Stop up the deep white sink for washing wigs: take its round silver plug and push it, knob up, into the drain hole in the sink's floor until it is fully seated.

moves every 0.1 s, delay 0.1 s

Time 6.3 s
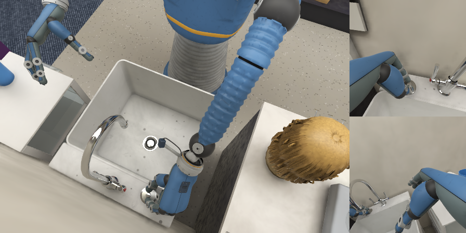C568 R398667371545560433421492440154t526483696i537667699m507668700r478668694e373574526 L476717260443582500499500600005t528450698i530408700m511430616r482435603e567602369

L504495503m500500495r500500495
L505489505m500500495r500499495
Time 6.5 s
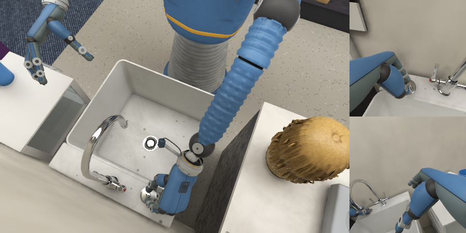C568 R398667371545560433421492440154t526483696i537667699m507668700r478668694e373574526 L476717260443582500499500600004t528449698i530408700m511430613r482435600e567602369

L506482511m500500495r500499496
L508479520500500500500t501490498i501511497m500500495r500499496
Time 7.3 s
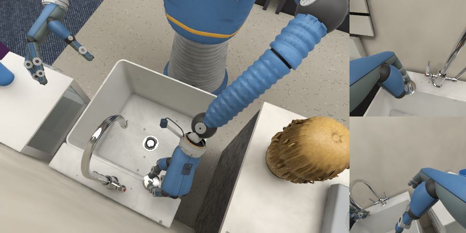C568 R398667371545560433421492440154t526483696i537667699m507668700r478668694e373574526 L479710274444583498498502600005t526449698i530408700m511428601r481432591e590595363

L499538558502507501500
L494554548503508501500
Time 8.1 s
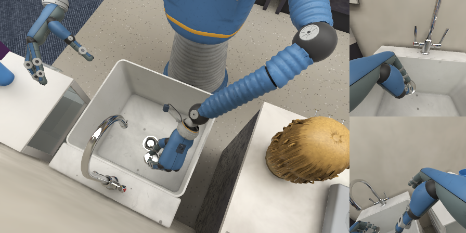C568 R398667371545560433421492440154t526483696i537667699m507668700r478668694e373574526 L474742302444583507512500599005t527449698i530408700m511428601r481431590e599619360

L488566533500506501500e487569510
L490558529
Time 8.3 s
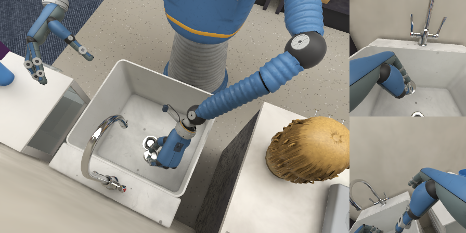C568 R398667371544560433421492440154t526483696i537667699m507668700r478668694e373574526 L472752307444583509515500599005t527449698i530408700m511428601r481431590e598628361

L492547524500503501500
L496530517500502501500
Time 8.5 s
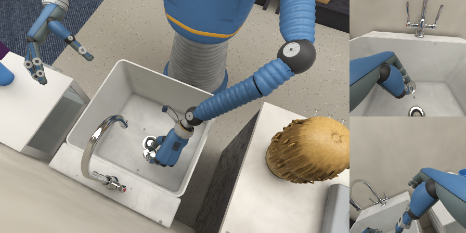C568 R398667371544560433421492440154t526483696i537667699m507668700r478668694e373574526 L470762311444582510518500598005t527449698i530408700m511428601r481431590e596637362

hold
hold
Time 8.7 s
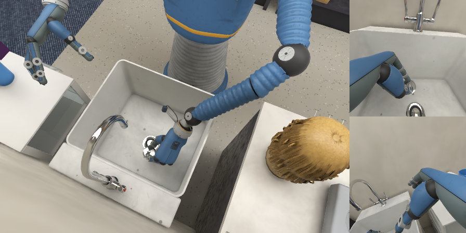C568 R398667371545560433421492440154t526483696i537667699m507668700r478668694e373574526 L469767314444582511519500598005t527449698i530408700m511428601r481431590e596643364

hold
Lt502491498i501508498
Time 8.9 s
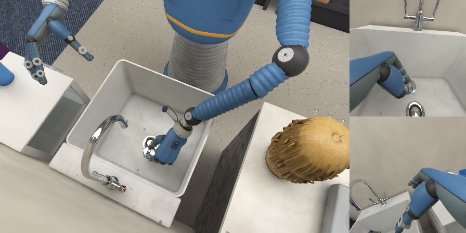C568 R398667371545560433421492440154t526483696i537667699m507668700r478668694e373574526 L469767314444582511519500598005t527449698i530408700m511428601r481431590e596645364

Lt502495499i501505499
Lm500500501
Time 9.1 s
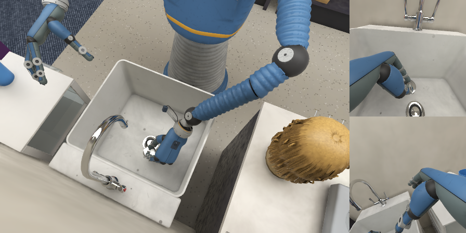C568 R398667371545560433421492440154t526483696i537667699m507668700r478668694e373574526 L469767314444582511519500598005t527449698i530407700m511428601r481431590e596645364

Lr500501501
L501497502i500506498
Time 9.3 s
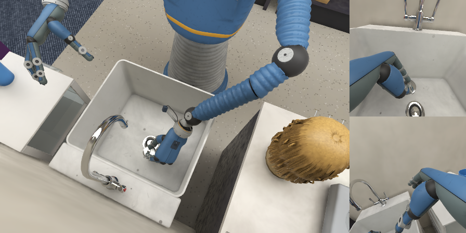C568 R398667371545560433421492440154t526483696i537667699m507668700r478668694e373574526 L469767314444582511519500598006t527449698i530407700m511428602r481431590e596645364

hold
hold
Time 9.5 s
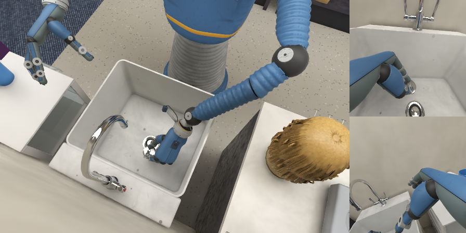C568 R398667371545560433421492440154t526483696i537667699m507668700r478668694e373574526 L469767314444582511519500598006t527450698i530407700m511428602r481432591e596645364

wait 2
L501506508500501499500
L500515515500502498500
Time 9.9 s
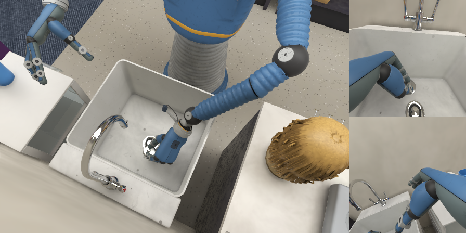C568 R398667371545560433421492440154t526483696i537667699m507668700r478668694e373574526 L469767314444582511519500598006t527450698i529407700m511428602r481432591e596645364

L498526525499504496500
L497532531498504495500t501493498i501506498
